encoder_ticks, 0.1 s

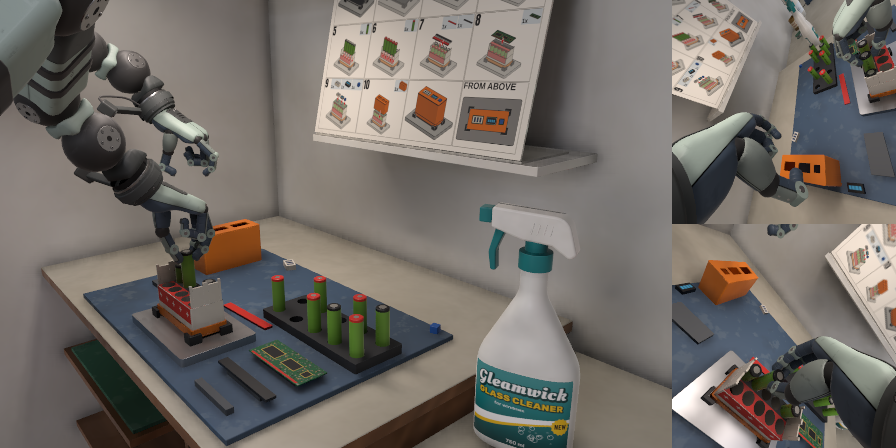R joints 134 -7 68 105 64 4 20, 457 76 117, 6 3 -100, 100 4 6, 11, tips 11 27 104, 20 51 105, 5 50 105, -8 36 47. L joints 152 39 19 94 17 -38 -69, 544 263 186, 0 0 -100, -70 71 0, 31, tips 12 -9 91, 13 -70 92, 5 -37 62, -8 -34 55. Torso joints 711. Base. Camera 192 -672 378, 55 79 -28, 81 -58 -2
3572,1967,2816,3248,2778,2089,2280,11,11,27,104,20,51,105,5,50,105,-8,36,47,3776,2494,2269,3114,2245,1620,1267,31,12,-9,91,13,-70,92,5,-37,62,-8,-34,55,711,0,0,2048

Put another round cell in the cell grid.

3553,1956,2801,3255,2770,2115,2295,0,12,34,102,19,47,104,5,48,104,-8,36,47,3775,2494,2269,3114,2245,1620,1267,31,12,-9,91,12,-70,92,5,-37,62,-8,-34,55,711,0,0,2048
